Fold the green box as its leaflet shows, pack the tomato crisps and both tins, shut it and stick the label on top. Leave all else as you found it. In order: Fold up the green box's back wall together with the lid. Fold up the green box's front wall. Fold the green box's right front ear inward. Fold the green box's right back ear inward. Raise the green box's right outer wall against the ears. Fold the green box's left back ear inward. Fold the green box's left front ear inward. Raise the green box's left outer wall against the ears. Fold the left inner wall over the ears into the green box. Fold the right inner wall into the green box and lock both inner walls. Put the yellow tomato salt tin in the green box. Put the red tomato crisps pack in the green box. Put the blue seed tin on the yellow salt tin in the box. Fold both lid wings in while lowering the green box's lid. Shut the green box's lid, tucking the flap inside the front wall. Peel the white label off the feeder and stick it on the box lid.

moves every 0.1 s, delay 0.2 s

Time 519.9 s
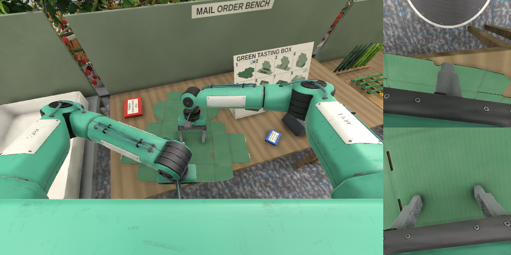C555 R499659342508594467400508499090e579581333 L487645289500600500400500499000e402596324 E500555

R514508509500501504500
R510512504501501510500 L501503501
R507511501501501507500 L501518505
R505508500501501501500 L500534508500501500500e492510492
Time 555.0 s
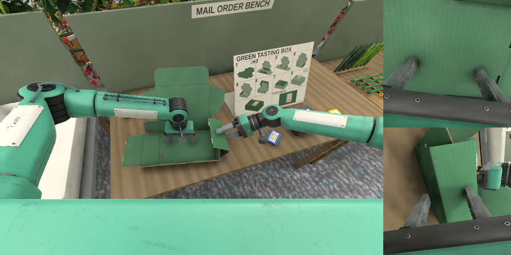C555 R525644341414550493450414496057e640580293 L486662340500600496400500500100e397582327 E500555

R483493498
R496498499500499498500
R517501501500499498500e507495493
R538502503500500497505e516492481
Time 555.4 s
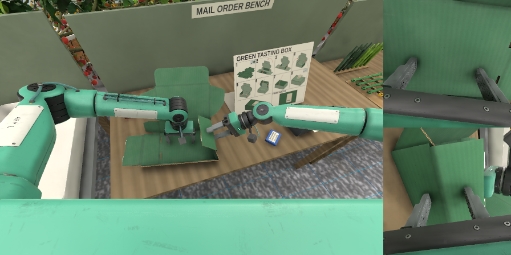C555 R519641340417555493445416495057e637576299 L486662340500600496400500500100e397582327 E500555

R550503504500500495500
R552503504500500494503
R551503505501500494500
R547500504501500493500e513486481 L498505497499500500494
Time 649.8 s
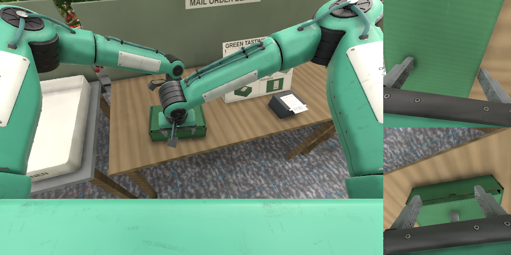C555 R486627333498598517401500490090e573539336 L482643372502599486490514599110e413542335 E500555

L500485505505499501500e497489497
L500472506e497482496
L500464503503500500500e496480495
L500454500e495476493
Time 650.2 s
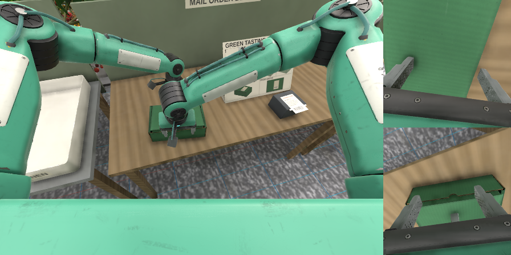C555 R487627332498599517401500490090e573539334 L482640373501599488489512599110e413538332 E500555

L500450499e494475492
L500466499
L500488499
hold
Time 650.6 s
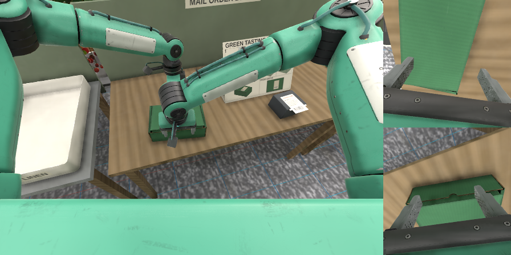C555 R487627332498599517401500490090e573539335 L481621374501599490490510599110e410528330 E500555

hold
hold
hold
hold
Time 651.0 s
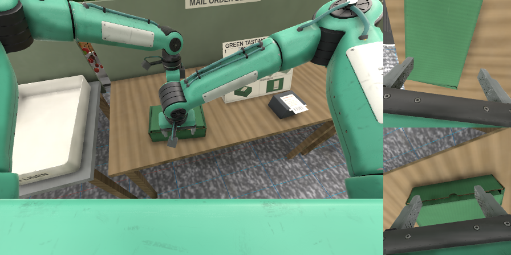C555 R487627332498599517401500490090e573539335 L481620374501599490490511599110e410528330 E500555

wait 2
R523504506502499503482 L481507481499491497482
R545509513504498506461 L461514464498481494460e447501481
R554510516505497508500 L453517457497476491500e434507473
R552509518505497509464 L454517458498475490462e429519467
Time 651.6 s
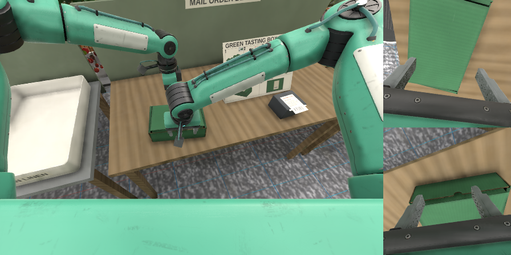C555 R496629335494598520401496488059e584540333 L473624366507599489477513596081e399528325 E500555

R550509521506497511500 L454521461498472489500e424534459
R547511525506496512469 L454524465499468488461e429538452
R538518530507496514500 L458527471501464487500e434541444
R528527533508495516500 L464528478503462486478e446542443
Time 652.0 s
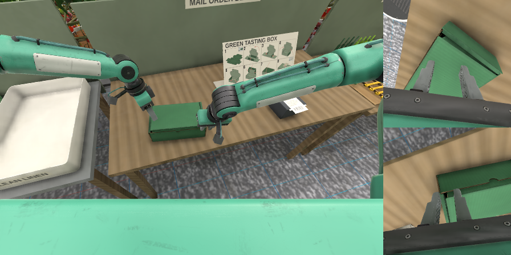C555 R520634346474593528404479481000e615546321 L451634349530595496437522574012e367539308 E500555

R512538531508495515500e522535485 L472528490505461487500
R498542526506497513500 L481527501507462488500
R494528515503498508500 L491526510508465490500
R497510505 L498523516509467491500
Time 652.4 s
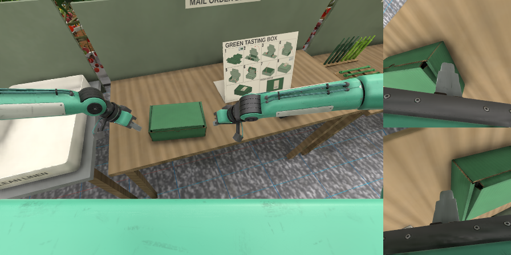C555 R524648358456583534411464473000e626560313 L441644346541589522413531537000e349553288 E500555

R499500500501500500500 L502515515508475493500e498539493
R499499498 L501506507504488497500
hold
hold
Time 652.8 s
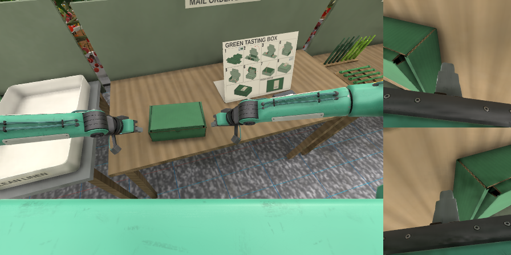C555 R523651359454582535412462472000e626563313 L441652351538582544408538509000e347566284 E500555

hold
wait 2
R500499500 L500500500
R500499500
hold
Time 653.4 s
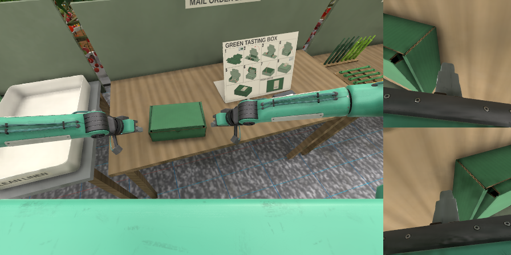C555 R523651359454582535412462472000e626563313 L441652351538582544408538509000e347566284 E500555

L501499499
hold
R499499499 L503499499
R491499498 L512499497500499500500
R484499498 L521499496
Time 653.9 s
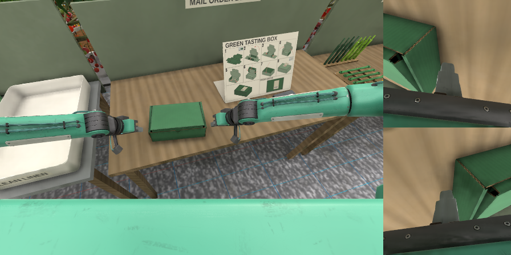C555 R523651360454582535412462472000e626563313 L441652351538582544408538509000e348566285 E500555

R485499498500499500500 L520500498
R489499498 L514499500
R492499498 L509499499
R495499498 L506498499500500500500
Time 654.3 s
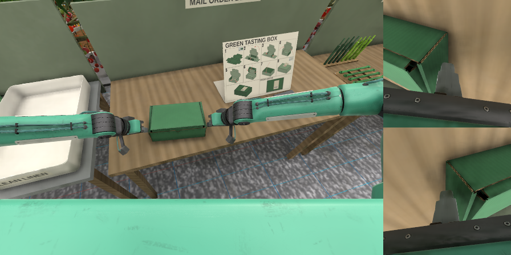C555 R517651359454582534412462471000e622564316 L448652350537582544408538508000e351569289 E500555

R497495500495500500500 L503494501496500499500
R497489503490500499500 L503488504490500498500
R497483507485500499500e484472512 L502483507485501498500e510473518
R497480509482500499500e486481510 L502480509482501497500e510473518
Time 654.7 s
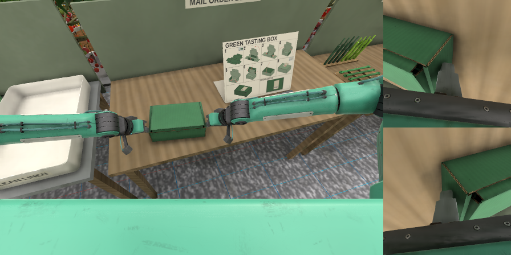C555 R516649360455585529411462475000e619560319 L449650351537584538408539505000e352566292 E500555

R497478513479500498500e484490510 L501477513479500497500e511487516
R496476516475500498500 L501475517475500496500e513496518
R495475519473500498500 L500475520473500495500
R495477522472499498500 L500476523472500495500
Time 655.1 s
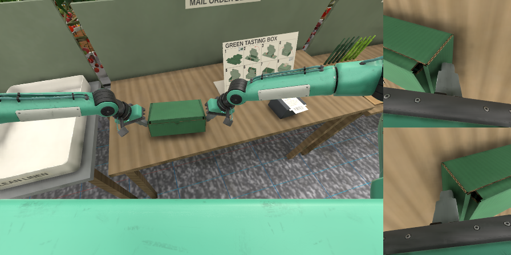C555 R516642365459591506410460486000e612554323 L448643356539591515409540494000e356559299 E500555

R495480523473499498500 L501479523473501496500
R495483522475500498500 L501482523476501496500
R495487518479501499500 L502486520480500496500
R495491514484501500500 L502490515484500496500
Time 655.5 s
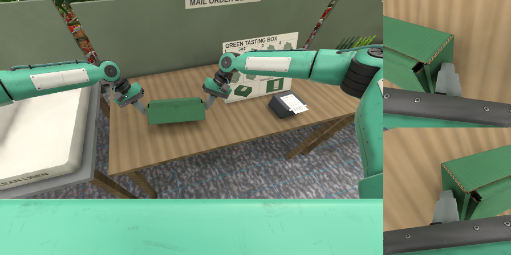C555 R514633375463586465408462503000e597559330 L447634367544586474411538476000e367560310 E500555

R496494509489500500500 L503493509490500497500e520503516
R496496504494500500500 L503496504495500498500
L503497502498500499500
hold
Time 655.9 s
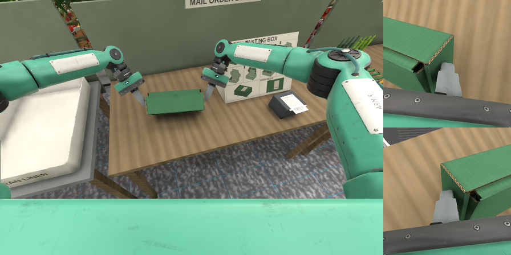C555 R514631380464579450407464510000e586563333 L447632371546579460412536470000e375562316 E500555

hold
hold
R498501494505500502500 L504500494505499499500
R499503488511500502500e522491494 L505502488511499500500
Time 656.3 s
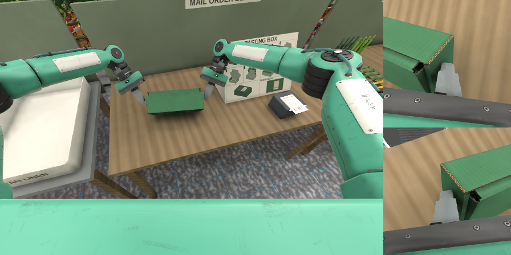C555 R514631380464579450407465510000e585563334 L447632372546579459412535469000e375562317 E500555

R501507480518501503500 L506505481518500501500
R501510475523500504500 L506509477523500502500
R502514474526500504500 L506513475526500503500
R501516474527500504500e535489483 L506516475527500503500e476495474
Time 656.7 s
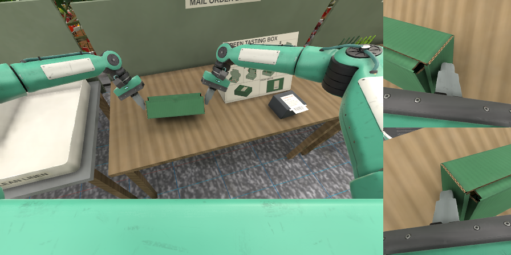C555 R514634374462588471408461501000e600558329 L448635365544588480411540478000e365560308 E500555

R501519476527500505500e528488485 L505519476528500502500e480497477
R500520478527500505500e520489488 L505520479528500502500
R500519482524499504500e513496492 L505519482524500502500
R499517485521499504500 L504517486521500501500
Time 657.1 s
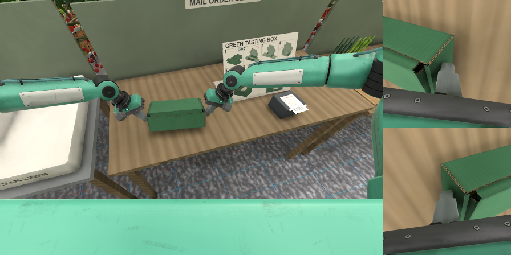C555 R515643365458591507410460485000e613552323 L448644356539591516409540495000e355559297 E500555

R498515488517499503500 L504515490517501501500
R498512490513499503500 L504512492514501501500
R498508493509500503500 L504508495510500500500
R498505495506500502500 L504505496507500499500
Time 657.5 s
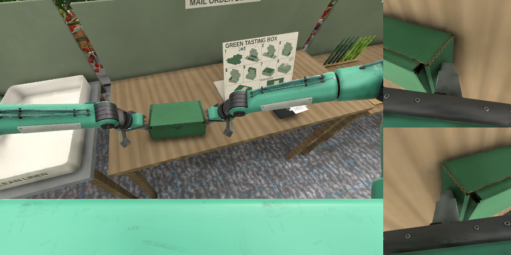C555 R516649360455584530411462474000e618558319 L449651351537584539408538506000e352566292 E500555

R501502497 L500502497
R505501498501499501500e503498498 L496501497
R511501500 L489501497500501500500
R516499501 L484498498500500500511
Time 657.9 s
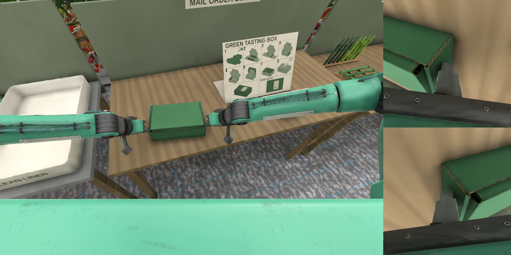C555 R518651359454582535412463471000e621562317 L448652350537582544408538508000e351569290 E500555

R513499500 L486481499496499503500
L491460500490498505524e501468505
Re499500501 L506451501485498507500e511463520
L521455501483498509508e522466536
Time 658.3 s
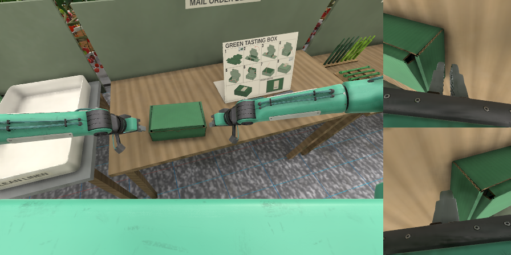C555 R522651360454582535412462471000e624560315 L443644350534586539406535504025e349561287 E500555

L537467500483499509500e535473549
L548480500484498508500e547482556
L553493499486498506500e552490554
L555500500489499505500e555495549
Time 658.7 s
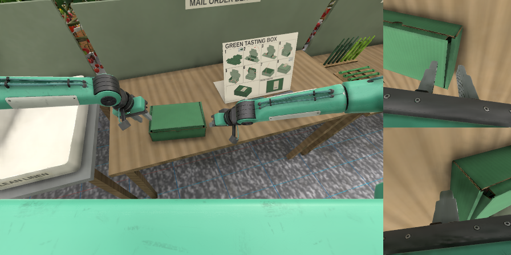C555 R521651360454582534412462471000e623560315 L459630351520597515403522493033e362550305 E500555

R500498499 L555506500491499504500e557500544
L553508499492499504500
L536505499495499502500
hold
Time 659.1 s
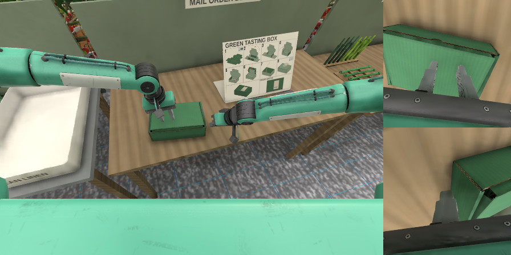C555 R521652360454582534412462471000e623560315 L482633351514599502402514490033e386549324 E500555

L500499499500500500500
hold
hold
hold
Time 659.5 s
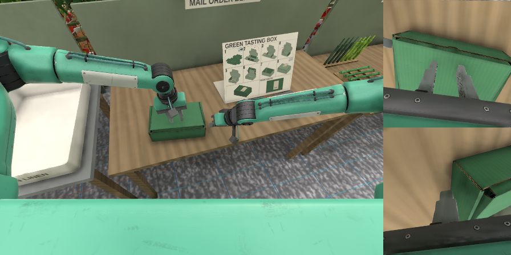C555 R521651360454582535412462471000e624560315 L483634351513599501401513489033e390550326 E500555

hold
hold
L498499499
hold
hold
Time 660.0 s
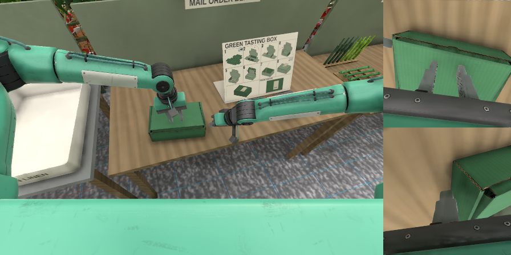C555 R521652360454582534412462471000e623560315 L483634351513599502402513489033e389550326 E500555

hold
L499508501499500507500
L497517502498501514500
L498518501499501511500
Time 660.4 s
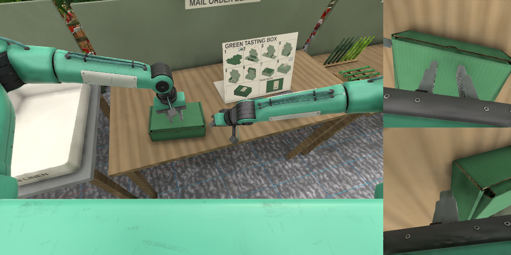C555 R522651360454582535412462471000e624560315 L482635351510600501401510489033e392550327 E500555

L500514500
L499508499
hold
hold
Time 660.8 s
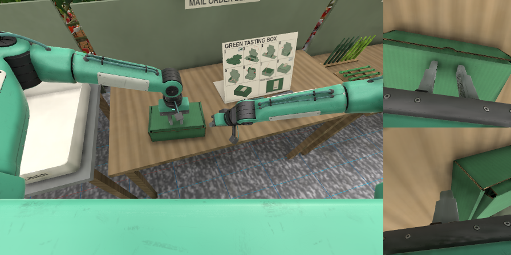C555 R521652360454582534412462471000e623560315 L482641352500600500401500490033e397552330 E500555

hold
L499503499
L499506499
L499505499
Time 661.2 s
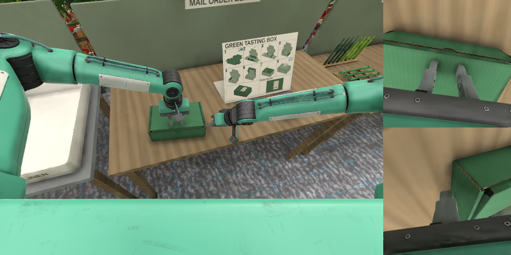C555 R521652360454582534412462471000e623560315 L482642352500600500401500490033e397552330 E500555

hold
hold
L499504499e503499501
L499507499e503502501
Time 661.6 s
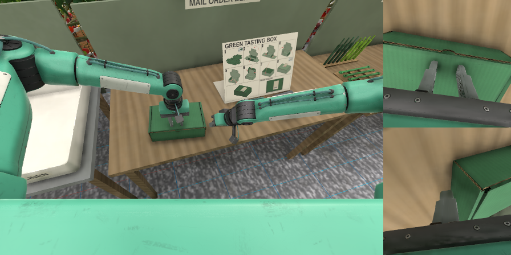C555 R521652360454582534412462471000e623560315 L482643352500600500401500490033e397553330 E500555

L500506499
hold
L499496499
L499489499
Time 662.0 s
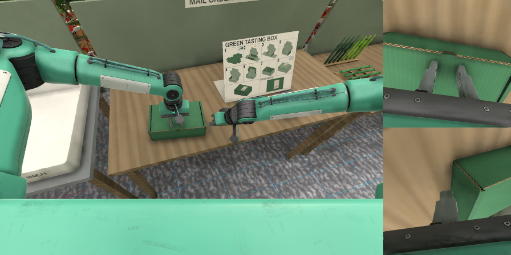C555 R521650360454582535412462471000e623559315 L482644352500600500401500490033e398552330 E500555

L500476499
L500468499
L500476499
hold
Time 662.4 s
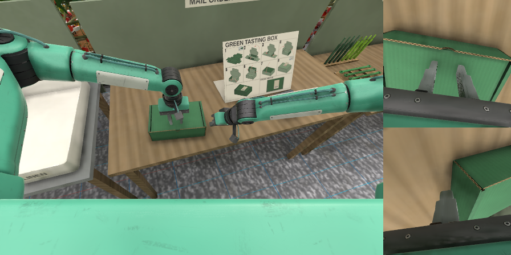C555 R521650360454582534412462471000e623559315 L482635352500600500401500490033e396548329 E500555

L500499499
hold
hold
hold
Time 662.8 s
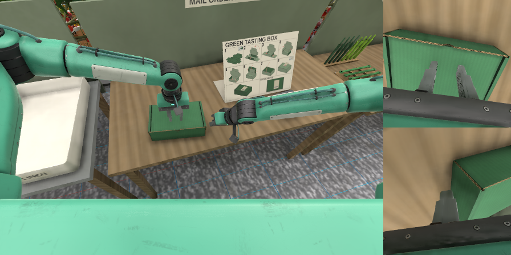C555 R521650360454582534412462471000e623559315 L482633352500600500401500490033e396547329 E500555

hold
L500499499
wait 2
R518492510503490488510e494476505 L500475498e499485498
R536485522506479476500e494464504 L500455498e498475496
R542479528509474471500e498472500 L499464498
R543481528511474471505e500481498
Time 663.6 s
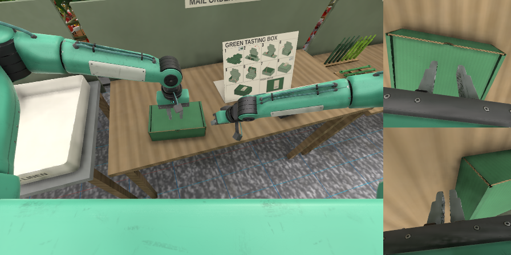C555 R529648364463587532412479457010e623552315 L482624352500600500401500490033e396542328 E500555

R543480531514475473500e503487496
R542478532517475474506e507489493
R541478531520474476500e512498489
R540476531522474478503e519501483
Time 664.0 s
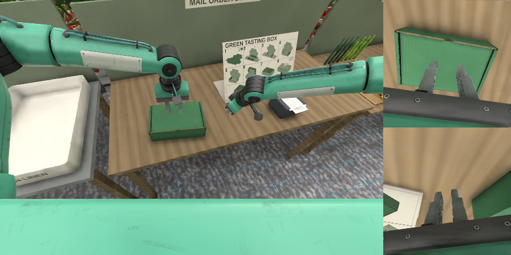C555 R547640377486590541435523427021e625546313 L482622352500600500401500490033e395540327 E500555

R538476532524475481500
R536476532525475483500e525510476 L500499499
R536475532527475485500e527516472
R536474532528475488500
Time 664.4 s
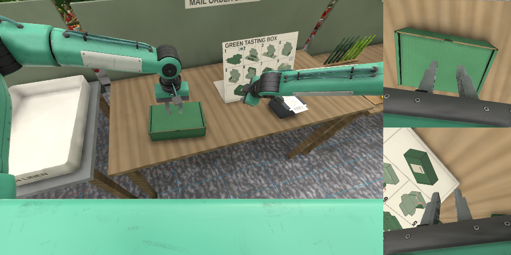C555 R566629393490572569483567428024e635548304 L482622352500600500401500490033e395541328 E500555

R533473532529475492500
R530474528528477494500
R519485515518485497500
R507494504
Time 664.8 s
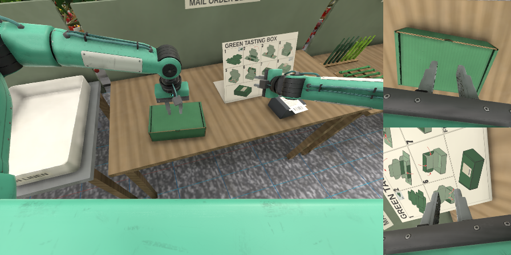C555 R579619405472545585511589456024e645556291 L482622352500600500401500490033e395541328 E500555

hold
hold
hold
hold
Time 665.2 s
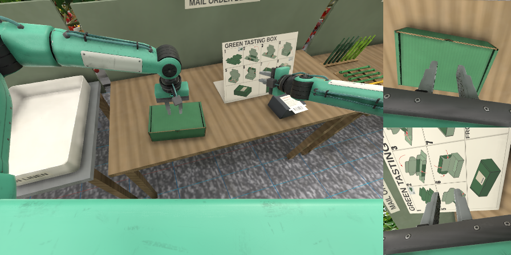C555 R581618407468541585514591462024e646559288 L482622352500600500401500490033e395541328 E500555

B498499495
B492497482
B484495464
R502497496501500500500 B477493450
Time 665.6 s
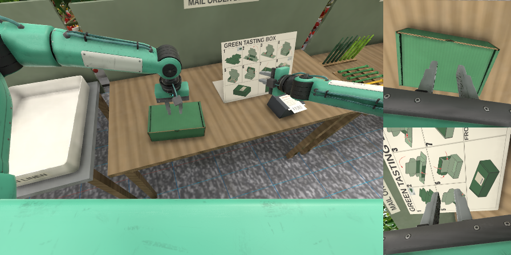C556 R581618406468541585514591461024e646559290 L482622351500600500401500490033e394540326 E500555

B473492441
B472492440
R498500500 B476493446
B482494459
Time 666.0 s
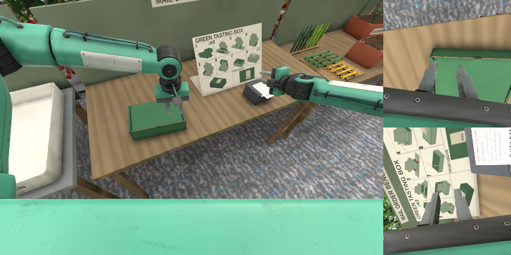C555 R581618406468540586514592462024e646560288 L482621351500600500401500490033e394540328 E500555

B490496476
hold
hold
hold
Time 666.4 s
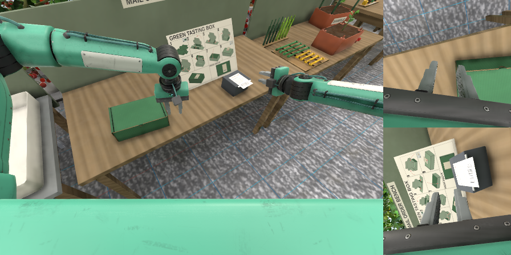C555 R580618407468540586514592462024e645560289 L481622352500600500401500490033e394541328 E500555

hold
hold
L500498498
hold
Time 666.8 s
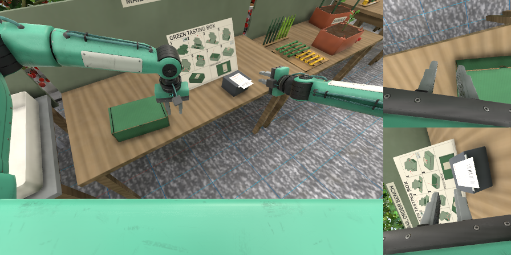C555 R581618407468540586514592462024e646560288 L482622352500600500401500490033e395540328 E500555

hold
R497523500
R497543501
R498535500
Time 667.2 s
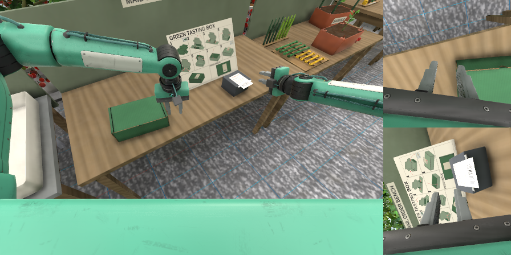C555 R580625407468541586514591462024e646563289 L482621352500600500401500490033e395540328 E500555

hold
R499498499500500499500
hold
R499499499
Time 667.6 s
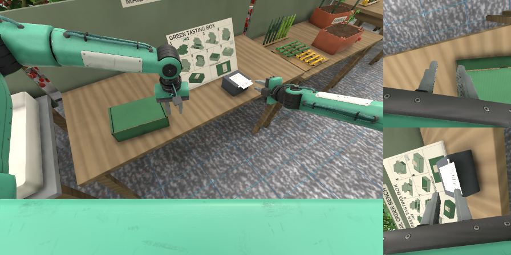C555 R580631407468541586514591462024e645570289 L482622352500600500401500490033e395540328 E500555

R499501500501500500500 L497499501
R497504503505500502500 L487499507500498500500
R495509506509500504500e494543494 L475498514500496500500
R494512507511500504500e491555489 L469497517500495500500
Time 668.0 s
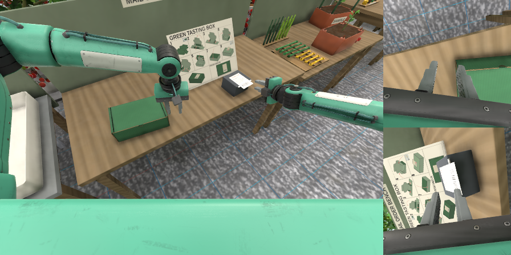C555 R579631408468538587513593465024e644574289 L480621353500600500401500489033e393541327 E500555

R495511506512500504500e487559487 L469497518500495500500
R497511505511500504500 L471497517500495500500
R497509506510501504500 L473497516500496500500
R495507507510500504500 L473497516501496500500
